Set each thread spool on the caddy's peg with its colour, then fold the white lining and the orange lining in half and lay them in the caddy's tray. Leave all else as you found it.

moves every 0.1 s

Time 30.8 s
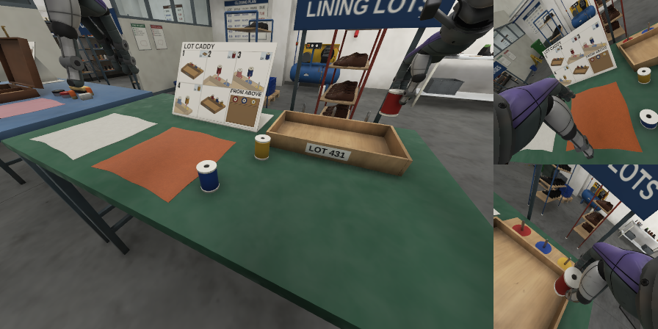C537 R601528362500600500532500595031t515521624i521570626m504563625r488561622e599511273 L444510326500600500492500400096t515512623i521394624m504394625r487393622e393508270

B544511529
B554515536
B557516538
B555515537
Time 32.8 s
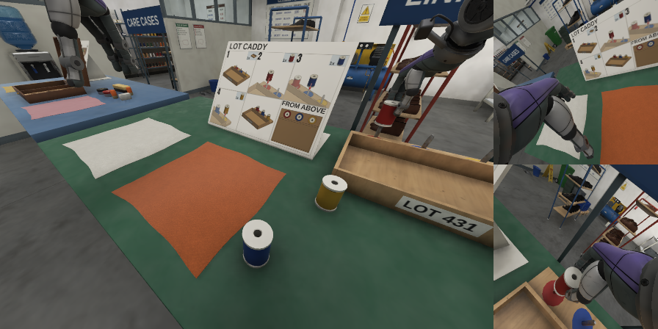C537 R600536362498600501532499595031t515521624i521570626m504563625r488561622e603515268 L444510326500600500492500400096t515512623i521394624m504394625r487393622e393508269

R500512500
R500514500
R501517500
R500520500
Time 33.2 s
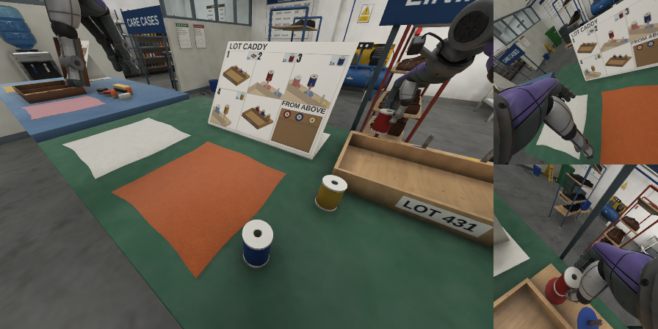C537 R600543362498600501532500595031t515521624i521570626m504563625r488561622e605518268 L444510326500600500492500400096t515512623i521394624m504394625r487393622e393508269

R500521500t502512498
R500518500
R500511500
hold
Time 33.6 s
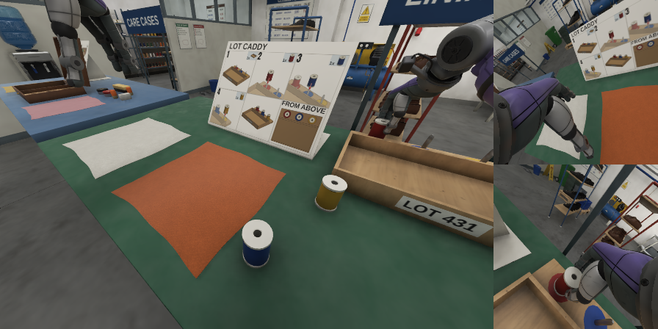C537 R600549362498600501532500595031t516521624i521570626m504563625r488561622e606521267 L444510326500600500492500400096t515512623i521394624m504394625r487393622e393508269

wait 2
R500500500t501506499i500495499m500499500
Rt499500500i500499500m500499500
Rt500499500i500501500m500501500r500501500
Rt500499500i500502500m500502500r500502500
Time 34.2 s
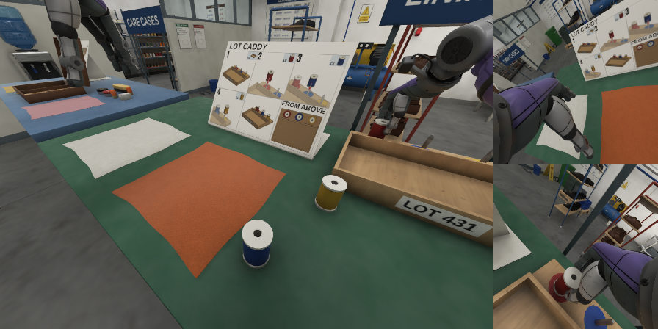C537 R600549362498600501532500595034t515519625i521571626m504564625r488561622e606521267 L444510326500600500492500400096t515512623i521394624m504394625r487393622e393508269

Rt500498500i500503500m500503500r500503500
Rt500497500i500503500m500504500r500504500
Rt500493500i500507500m500513500r500513500
Rt500495500m500513500
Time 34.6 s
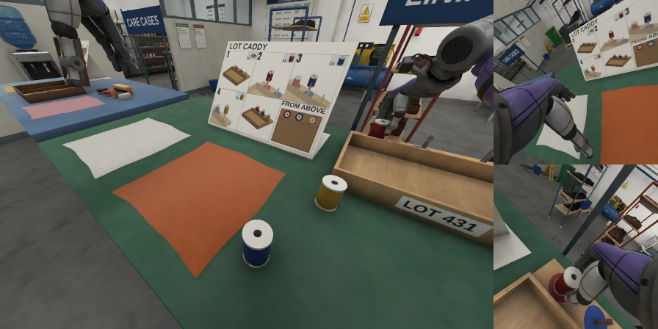C537 R600549362498600501532500595045t515515625i521577626m504572625r488570622e606521267 L444510326500600500492500400096t515512623i521394624m504394625r487393622e393508269

Rt500498500r500511500
Rr500507500
hold
hold
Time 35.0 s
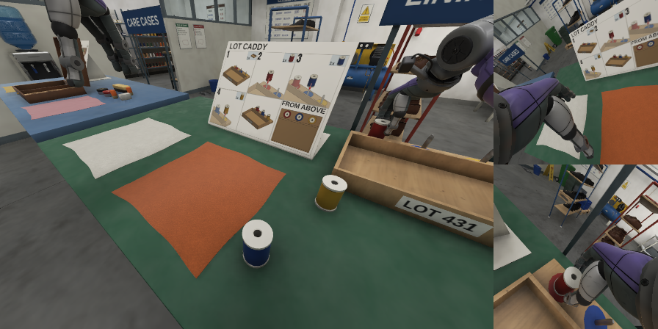C537 R600549362498600501532500595050t515514625i521579626m504579625r488579622e606521267 L444510326500600500492500400096t515512623i521394624m504394625r487393622e393508269

R500492500t500496500i500504500m500504500r500505500
R500478500
R496464497t500497500
R489456491
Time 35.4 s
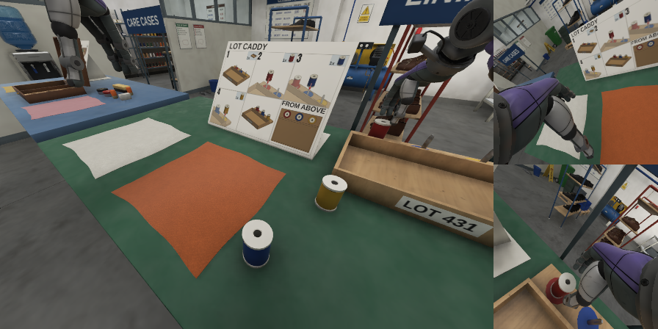C537 R600541361497600501532500595057t515511625i521583626m504583625r488583622e605518267 L444510326500600500492500400096t515512623i521394624m504394625r487393622e393508269

R484462486500496499500t500497500i500503500m500504500r500504500
R481476484500489499500
R478493481500484500500
R470500474500481500500
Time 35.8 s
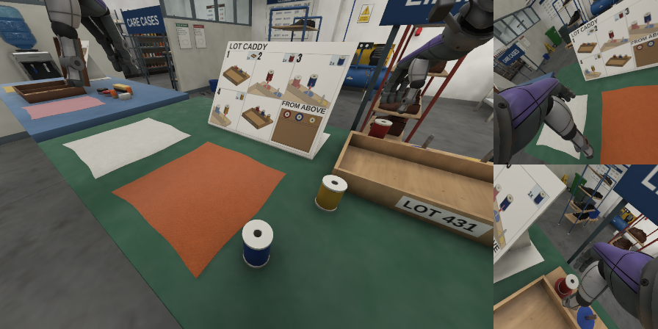C537 R592530355498600501519499598063t515508625i521586626m504586625r488587622e606514265 L444510326500600500492500400096t515512623i521394624m504394625r487393622e393508269

R463502468500480500500
R461501466499480500500
R460501466499480501500
R460502466499480501500
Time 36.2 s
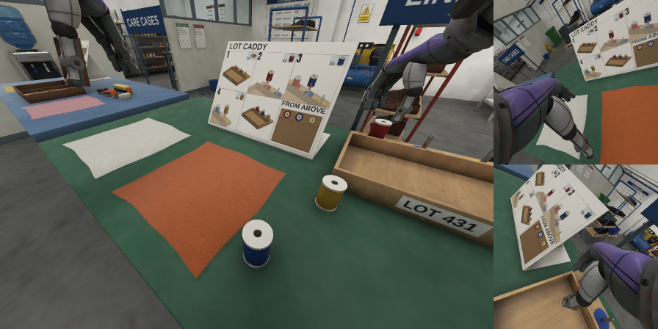C537 R576530341499600501491499600063t515508625i521586626m504586625r488587622e612517258 L444510326500600500492500400096t515512623i521394624m504394625r487393622e393508269

R460502466500480500500e507501489
R459501466500480500500
R460501466499480500500
R459502466499479500500
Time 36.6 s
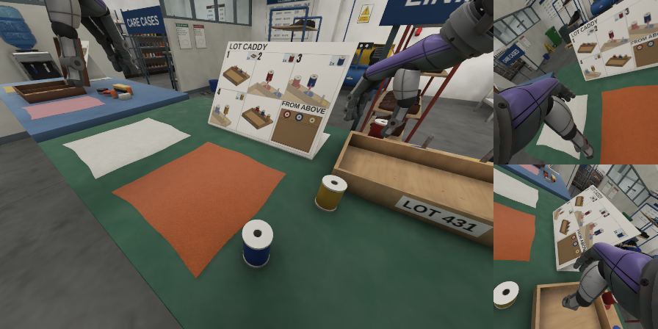C537 R558531325499600501460499592063t515508625i521586626m504586625r488587622e614518255 L444510326500600500492500400096t515512623i521394624m504394625r487393622e393508269

R460502467499480500500
R460501466499480501500
R460501466499480501500
R459501466500479500500e495496506
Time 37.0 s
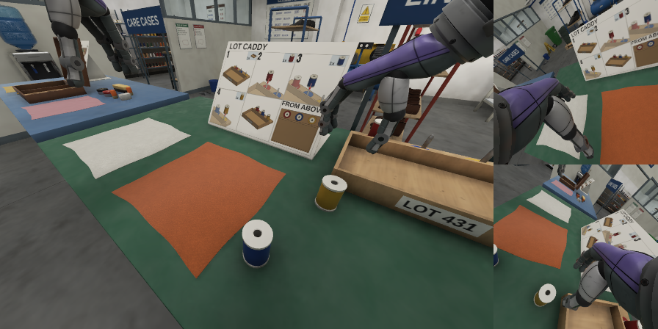C537 R544532313499600500438499579063t515508625i521586626m504586625r488587622e614518256 L444510326500600500492500400096t515512623i521394624m504394625r487393622e393508269

R460501467500480500500
R460501466499480500500
R460501466499480501500
R460502466499480500500
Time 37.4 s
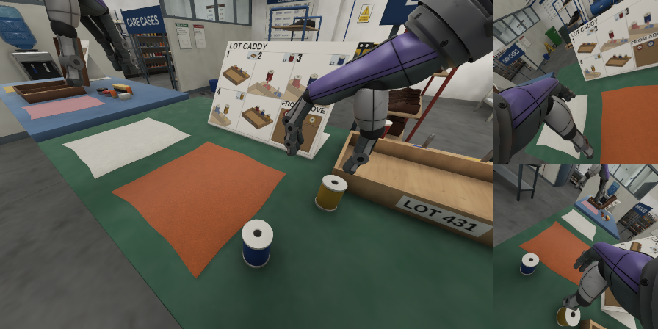C537 R527532299500600500418500558063t515508625i521586626m504586625r488587622e610516261 L444510326500600500492500400096t515512623i521394624m504394625r487393622e393508269

R463501468500481500500e486494516
R465501470500480500500
R469503474500481500500
R472508477499484500500
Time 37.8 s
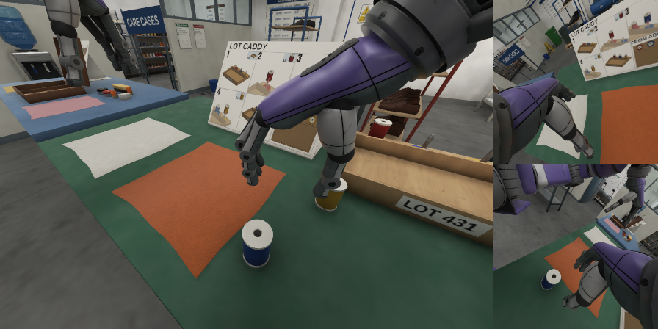C537 R511533285500600500405500530063t515508625i521586626m504586625r488587622e603514268 L444510326500600500492500400096t515512623i521394624m504394625r487393622e393508269

R478513482499490501500
R485520487
R493518493
R498510497500500500500
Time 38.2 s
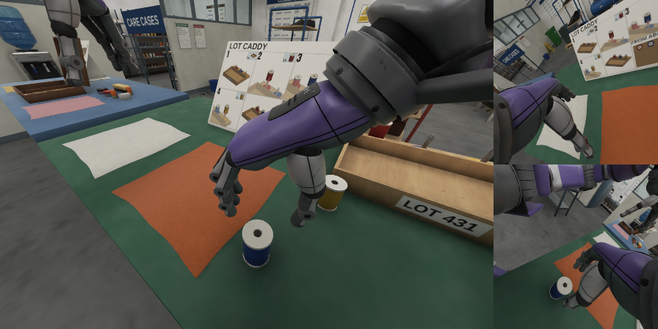C537 R506540280500600500403500524063t515508625i521586626m504586625r488587622e600516272 L444510326500600500492500400096t515512623i521394624m504394625r487393622e393508269

hold
hold
R500500501
R499505501
R497515502e501503500
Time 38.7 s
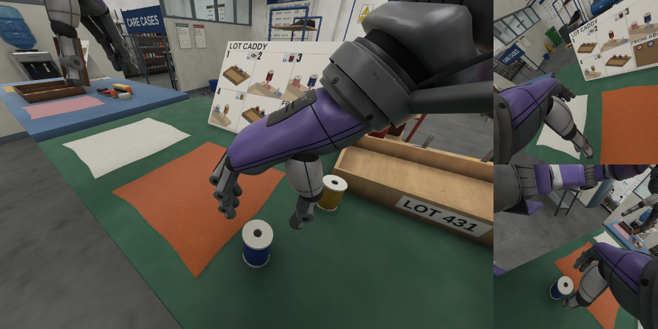C537 R506541280500600500403500524063t515508625i521586626m504586625r488587622e600517272 L444510326500600500492500400096t515512623i521394624m504394625r487393622e393508269

R497523501e501507500
R498524501
R499523500
R500522500
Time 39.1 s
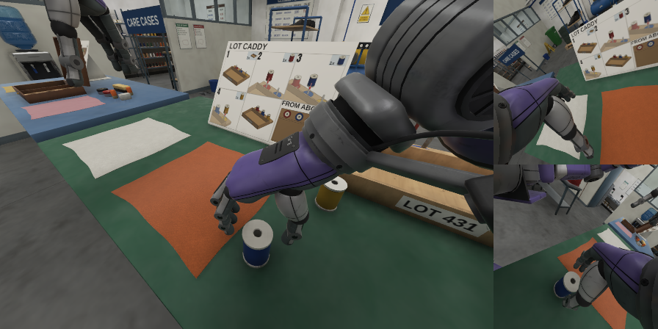C537 R505551281500600500403500524063t515508625i521586626m504586625r488587622e600521273 L444510326500600500492500400096t515512623i521394624m504394625r487393622e393508269

R500516500
R500508500
hold
hold
Rt500505500i500497500m500495500r500495500
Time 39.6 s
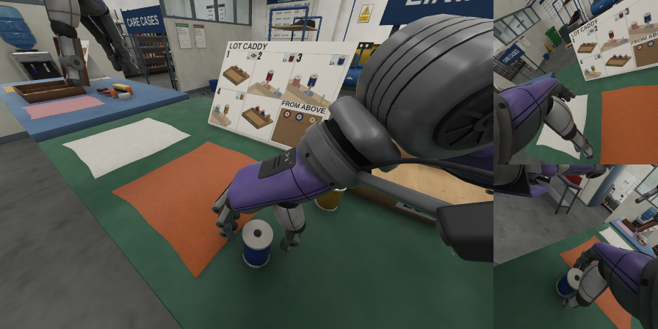C537 R505554281500600500403500524063t515508625i521586626m504586625r488587622e601524273 L444510326500600500492500400096t515512623i521394624m504394625r487393622e393508269

hold
Rm500495500r500495500
Rt500504500i500496500m500495500r500495500
Rt500504500i500496500m500495500r500495500
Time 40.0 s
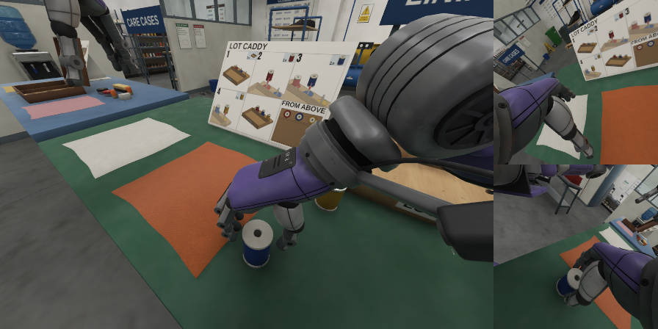C537 R505554281500600500403500524052t515513625i521582626m504580625r488580622e601524273 L444510326500600500492500400096t515512623i521394624m504394625r487393622e393508269

Ri500496500m500495500r500495500
Rt500504500i500495500m500495500r500495500
Rt500504500i500494500m500495500r500495500
Rt500504500i500494500m500495500r500495500
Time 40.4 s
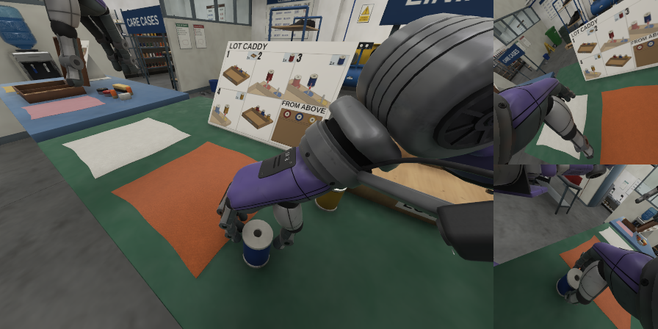C537 R505554281500600500403500524042t515518625i521575626m504574625r488574622e601524273 L444510326500600500492500400096t515512623i521394624m504394625r487393622e393508269

Rt500504500i500493500m500495500r500494500
Rt499505500i500493500m500495500r500494500
Ri500498500m500495500r500494500
Rt500500499i500499499m500495500r500494500
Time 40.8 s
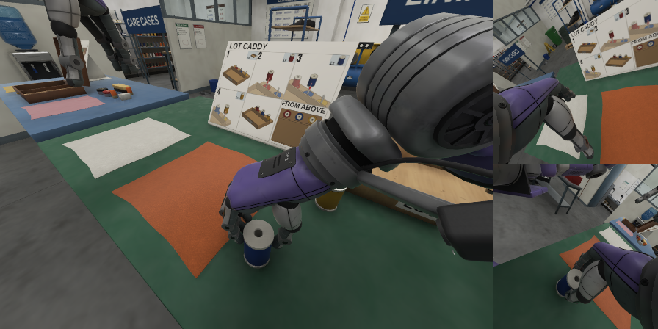C537 R505554281500600500403500524036t515519625i521571626m504569626r488568622e601524273 L444510326500600500492500400096t515512623i521394624m504394625r487393622e393508269

Rt501506499i500494499m500499500
Rt501513498i499490498m500498499
Rt501520496i499488497m500497498
Rt502520495i499488497
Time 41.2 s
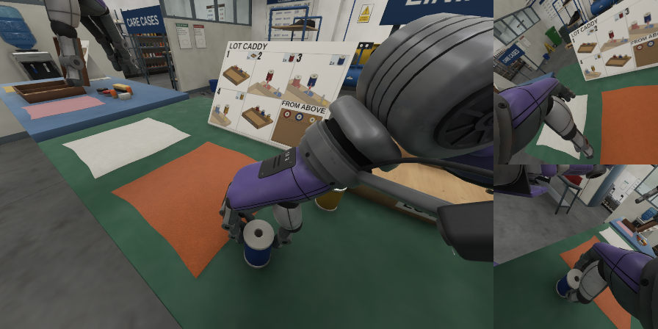C537 R505554281500600500403500524034t515520625i521570626m504569625r488564622e601524273 L444510326500600500492500400096t515512623i521394624m504394625r487393622e393508269

Rt502520495i500487497m500495498r500499500
Rt502519496
hold
Ri499486497
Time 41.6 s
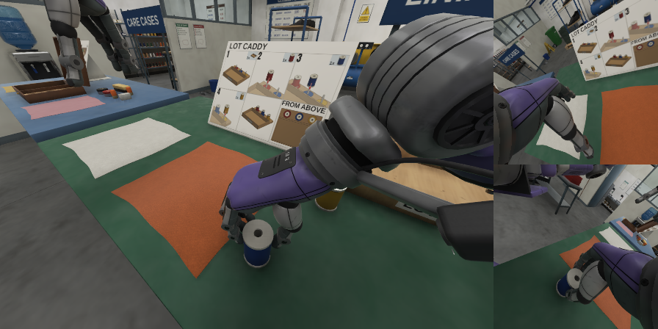C537 R505554281500600500403500524034t515521624i522571626m504569625r488563622e601524273 L444510326500600500492500400096t515512623i521394624m504394625r487393622e393508269

R500493500
R500479500
R501464501
R504452503e495475499
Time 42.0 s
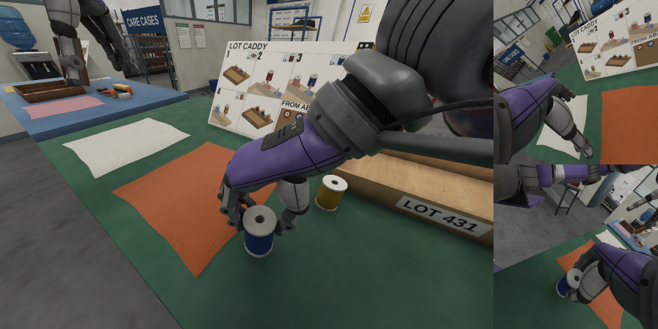C537 R505544281500600500403500524034t515521624i521571626m504569625r488563622e600520273 L444510326500600500492500400096t515512623i521394624m504394625r487393622e393508269

R510453506500502500500e500476493
R518463510500505500500
R526477514500510500500
R530489516500515500500
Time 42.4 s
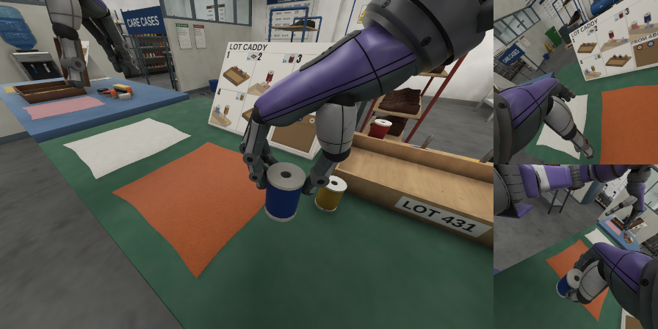C537 R512532285500600500405500531034t515521624i521571626m504569625r488563622e602514269 L444510326500600500492500400096t515512623i521394624m504394625r487393622e393508269

R533496519500519500500
R538499521500520500500
R543499524500520500500
R544499525500519499500e518503475
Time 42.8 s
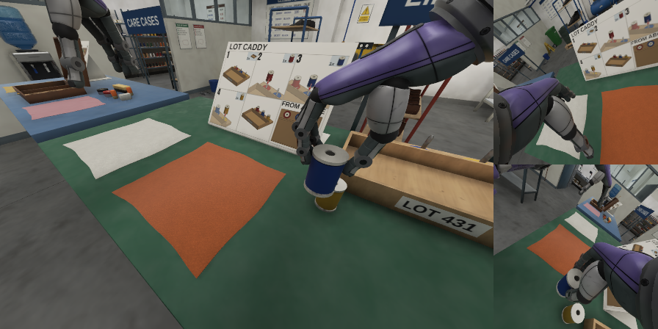C537 R529530295499600500419499558034t515521624i521571626m504569625r488563622e611516259 L444510326500600500492500400096t515512623i521394624m504394625r487393622e393508269

R543499524500519499500
R544499525500520499500
R543499524500519500500
R542499524500519500500
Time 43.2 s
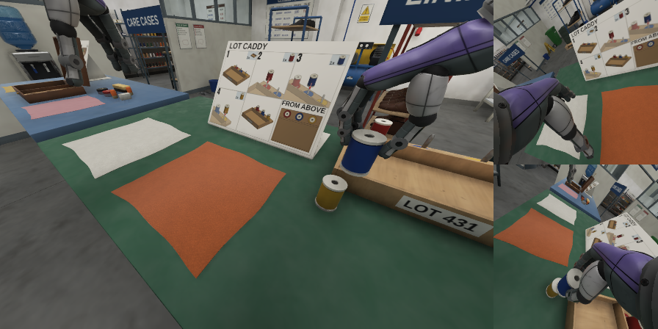C537 R547529305499600499438500578034t515521624i521571626m504569625r488563622e616517251 L444509326500600500492500400096t515512623i521394624m504394625r487393622e393508269

R544499524501520499500
R544499525501520499500
R543499524500519499500e504500491
R544499525500520500500e503499493
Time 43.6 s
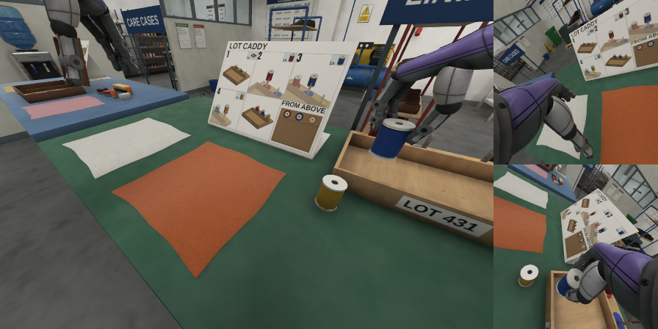C537 R563529314500600500459500591034t515521624i521571626m504569625r488563622e619519246 L444509326500600500492500400096t515512623i521394624m504394625r487393622e393508269

R544499524500520500500e502499495
R544499524500520500500
R542499524501519499500
R542499525501519499500t503519496
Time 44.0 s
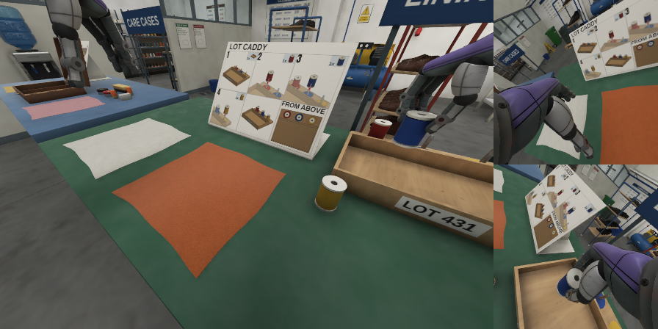C537 R583529325499600500489500599034t515521624i521571626m504569625r488563622e619519245 L444510326500600500492500400096t515512623i521394624m504394625r487393622e393508269

R544499525500519499500
R544499525500519499500
R543499525500520499500
R543498525501520499500
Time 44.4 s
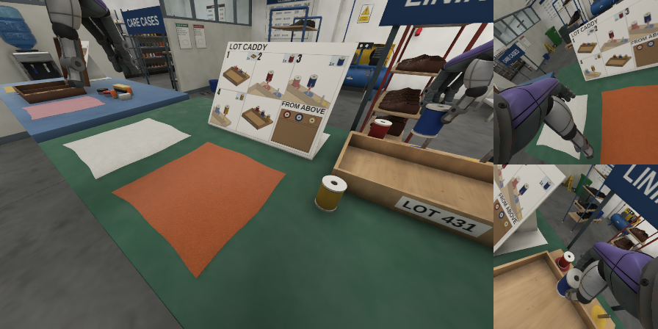C537 R601529335499600499517501598034t515521624i521571626m504569625r488563622e618518249 L444510326500600500492500400096t515512623i521394624m504394625r487393622e393508269

R542498524501519499500
R543499525501519499500
R537499523501517500500
R529498518501514500500
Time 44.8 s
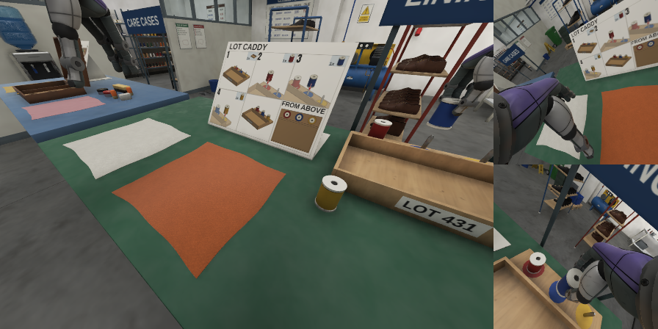C537 R618529344499600500542501591034t515521624i521571626m504569625r488563622e613516256 L444510326500600500492500400096t515512623i521394624m504394625r487393622e393508269

R517498511501509499500
R507499505
hold
hold
hold
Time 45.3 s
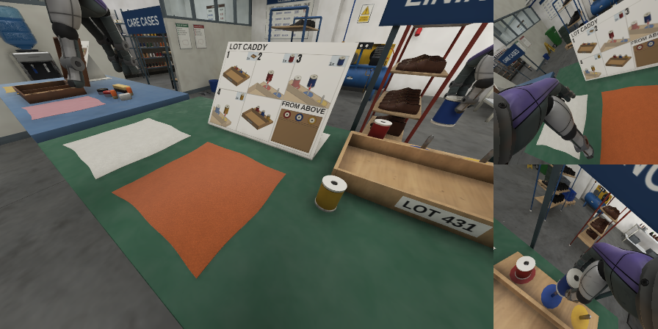C537 R621528346500600500547500588034t515521624i521571626m504569625r488563622e612515258 L444510326500600500492500400096t515512623i521394624m504394625r487393622e393508269

R500508499501500501500
R500515499502500502500e507505492
R501517499
R500513499
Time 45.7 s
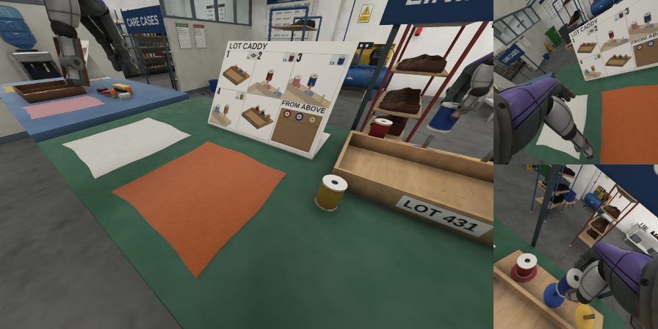C537 R621532346498600502547499588034t515521624i521571626m504569625r488563622e614517255 L444509326500600500492500400096t515512623i521394624m504394625r487393622e393508269

R499512499
R500512500
R501512500
R500513500
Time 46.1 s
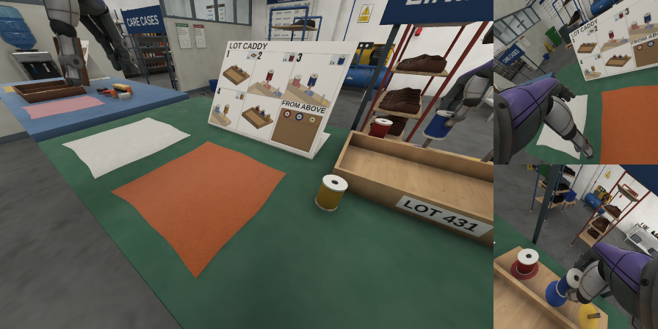C537 R621537346498600502547499588034t515521624i521571626m504569625r488563622e615519254 L444509326500600500492500400096t515512623i521394624m504394625r487393622e393508269

R500517500500500501500
R500520500
R500521500
R500518500
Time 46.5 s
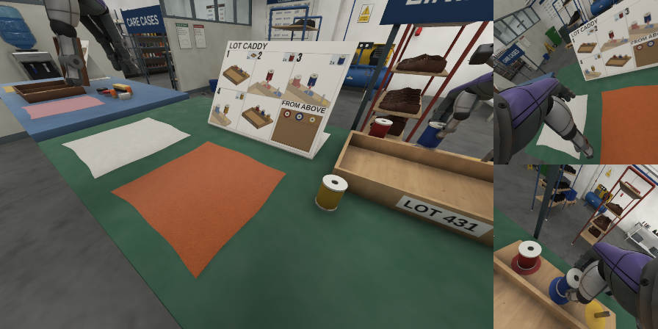C537 R621545346497600502547499588034t515521624i521571626m504569625r488563622e617522252 L444509326500600500492500400096t515512623i521394624m504394625r487393622e393508269

R500511500
R500504500
hold
Rt501518496
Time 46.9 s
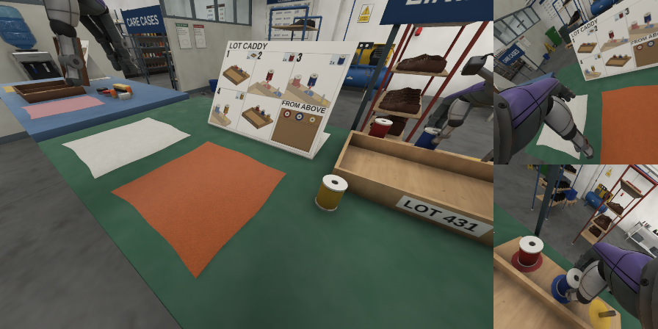C537 R621548346497600502547499588034t515521624i521571626m504569625r488563622e617523252 L444509326500600500492500400096t515512623i521394624m504394625r487393622e393508269

R500500500t501514498i499489498m500496499
Rt500505499i500496499m500499499
Rt500499500i500501500m500501500r500501500
Ri500502500m500502500r500502500
Rt500499500i500502500m500502500r500503500
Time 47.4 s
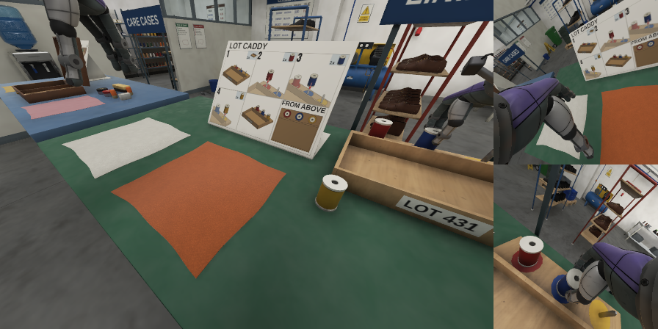C537 R621548346497600502547499588037t515519625i521573626m504570625r488564622e617523252 L444509326500600500492500400096t515512623i521394624m504394625r487393622e393508269

Rt501498500i500502500m500503500r500503500
Rt500495500i500506500m500506500r500507500
Rt500494499i500507499m500508500r500514500
Rt500496500i500505499r500511500
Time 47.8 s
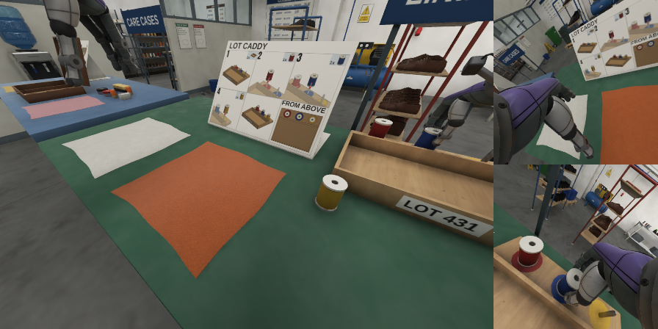C537 R621548346497600502547499588049t515514624i521579626m504577625r488574622e617523252 L444509326500600500492500400096t515512623i521394624m504394625r487393622e393508269

Rt500499500r500509500
R500498500t500499500i500501500m500502500r500504500
R500486500t500497500i500504500m500505500r500506500
R498472499m500504500
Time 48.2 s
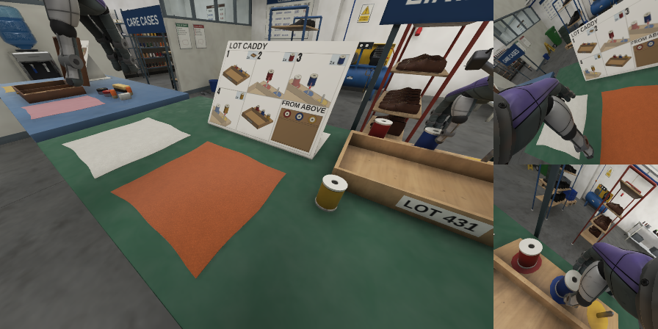C537 R621544346497600502547499588054t515512624i521582625m504581625r488582622e617523252 L444509326500600500492500400096t515512623i521394624m504394625r487393622e393508269

R492460496
R483456492500499499500t500498500m500502500
R468468484500497499500t500496500i500503500m500503500r500503500
R456486478499494499500m500503500
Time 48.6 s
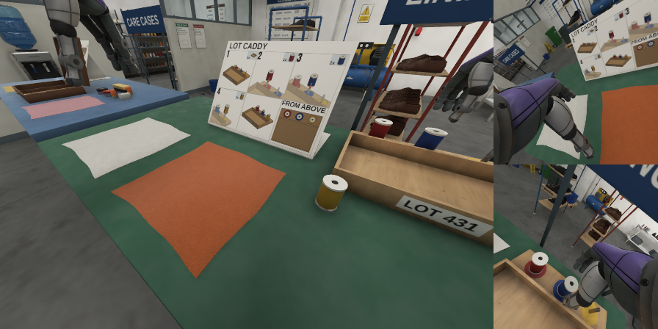C537 R612530341498600502544499590061t515509624i521585625m504585625r488585622e615517253 L444509326500600500492500400096t515512623i521394624m504394625r487393622e394508269

R449497474499493500500
R449501474499494500500t500499500
R447503474499495500500e503498493
R448503474499495500500
